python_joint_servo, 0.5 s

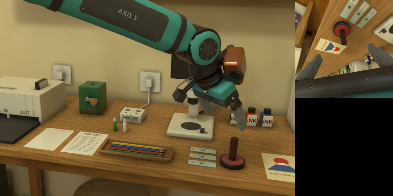R joints 50 6 105 4 38 -7, 555 -566 151, 35 -35 -87, 71 71 0, 110. Camera -247 -532 455, 93 20 -32, 21 -98 2
arm.servo_j([0.866, 0.109, 1.837, 0.067, 0.669, -0.125])
arm.gripper.move(0.110)

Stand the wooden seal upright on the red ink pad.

finish()
